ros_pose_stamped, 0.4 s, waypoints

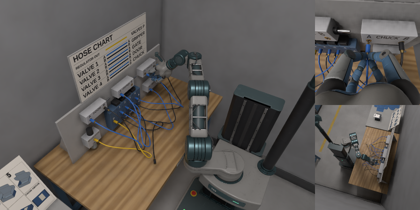R -203 -616 268, 4 -68 -73, -74 48 -48, 9, tips 0 -14 157, 14 0 157, 0 14 158, -14 0 158. Base. Camera 788 41 1146, -62 -39 -69, -54 84 1
pose: {position: {x: -0.2034, y: -0.6159, z: 0.2679}, orientation: {x: 0.381, y: -0.849, z: 0.341, w: 0.131}}
gripper: {position: 0.0089}
thumb: {thumb_x: 0.0000, thumb_y: -0.0137, thumb_z: 0.1574}
index: {index_x: 0.0142, index_y: 0.0000, index_z: 0.1574}
middle: {middle_x: 0.0000, middle_y: 0.0142, middle_z: 0.1576}
ring: {ring_x: -0.0141, ring_y: 0.0000, ring_z: 0.1576}
base: {forward: 0.0000, left: 0.0000, turn_left: 0.000}

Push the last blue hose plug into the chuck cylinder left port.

pose: {position: {x: -0.2055, y: -0.6254, z: 0.2678}, orientation: {x: 0.387, y: -0.847, z: 0.341, w: 0.129}}
gripper: {position: 0.0000}
thumb: {thumb_x: 0.0000, thumb_y: -0.0138, thumb_z: 0.1574}
index: {index_x: 0.0150, index_y: 0.0000, index_z: 0.1581}
middle: {middle_x: 0.0000, middle_y: 0.0094, middle_z: 0.1557}
ring: {ring_x: -0.0119, ring_y: 0.0000, ring_z: 0.1562}
